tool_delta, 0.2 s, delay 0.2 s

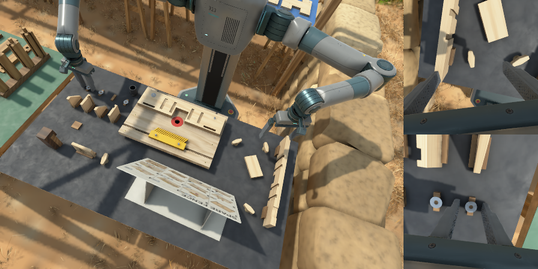R -464 929 744, 0 100 0, -94 0 35, 45. L 438 806 453, 1 100 0, -100 1 -3, 128. Base. Camera 1748, 11 87 48, 99 -13 0

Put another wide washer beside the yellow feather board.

R500500500500500500455 L500500500 B500500500
